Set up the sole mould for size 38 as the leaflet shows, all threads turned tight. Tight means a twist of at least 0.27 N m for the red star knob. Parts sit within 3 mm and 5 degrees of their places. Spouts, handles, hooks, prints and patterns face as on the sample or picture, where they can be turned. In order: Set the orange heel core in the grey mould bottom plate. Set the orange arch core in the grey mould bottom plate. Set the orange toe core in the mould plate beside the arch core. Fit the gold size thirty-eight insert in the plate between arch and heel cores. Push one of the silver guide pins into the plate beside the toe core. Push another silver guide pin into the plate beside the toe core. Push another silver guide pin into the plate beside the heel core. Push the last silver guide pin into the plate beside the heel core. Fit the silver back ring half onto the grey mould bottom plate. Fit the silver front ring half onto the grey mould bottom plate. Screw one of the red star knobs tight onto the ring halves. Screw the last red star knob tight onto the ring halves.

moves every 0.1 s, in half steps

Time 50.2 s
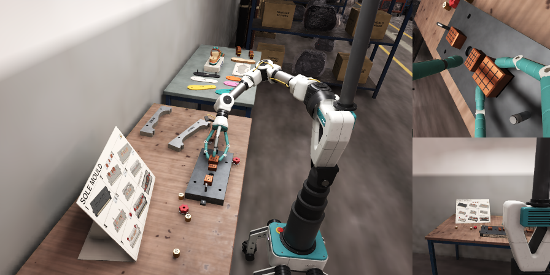C533 R519708527484562423508579561052t500462699i526515701m474513701e590641646

R503510498
R503512498
R503510496
hold
hold
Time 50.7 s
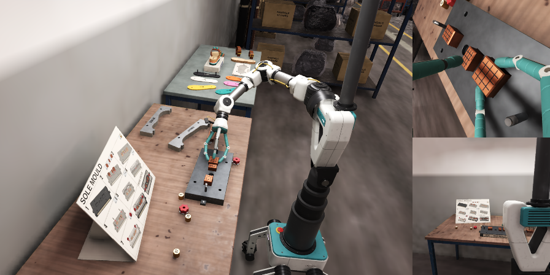C533 R519711527484561423508579561051t500462699i526515701m474513701e590642645

Ri496498499m504500499
R503496496i499499500m501500500
R503484496i500501500m500501500
R503472496t500498500i500501500m500501500
R501458497i500501500m499501500
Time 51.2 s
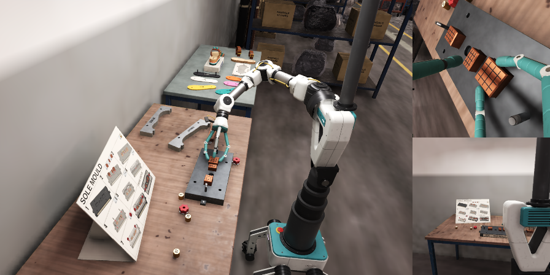C533 R519708526484562423508579561055t500461699i528516701m472514701e590641645

R501452497501498502500t500501500
R497458486506492499500i502501499m498502499
R487466468512482498500t500504500i503502499m497503499
R474476441524466498500t500504500i502501499m498502499e401456434
R460484417532452500500m500501499e367448398
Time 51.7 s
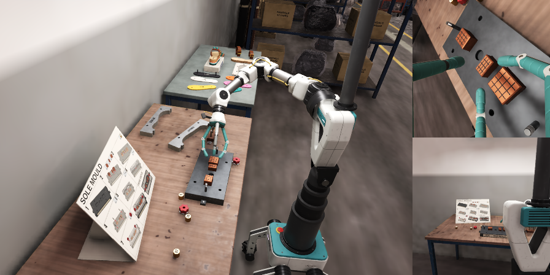C533 R518702523492566425502575566057t500465699i530517700m470516700e582635641

R448490399540440503500t500501500i499500499e343438354
R442496388546434504500
R437500384547432510500
R436504382547432515500
R435506385546432520500
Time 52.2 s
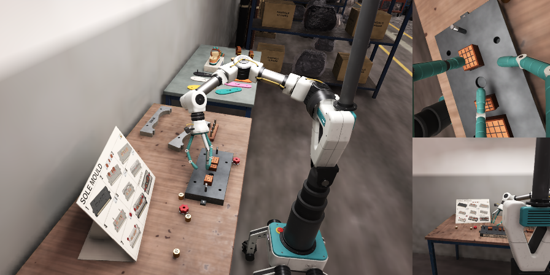C533 R505703500519588456460548578055t500466700i529517699m470517699e551624604

R435510388543432524500
R434514390540430530500e456484275
R433516393537430534500
R435518401532434537500
R441518411527440535500
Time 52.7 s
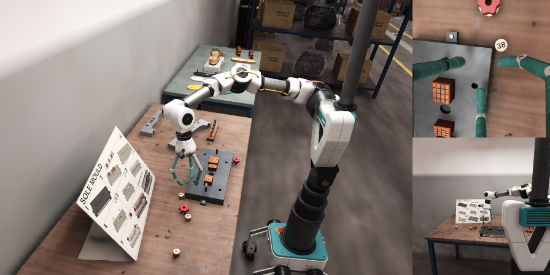C533 R491708480512599491418515555055t500466700i529517699m470517699e541621557

R451520433519452530500
R465518453513464523500
R481514474506478515500
hold
hold
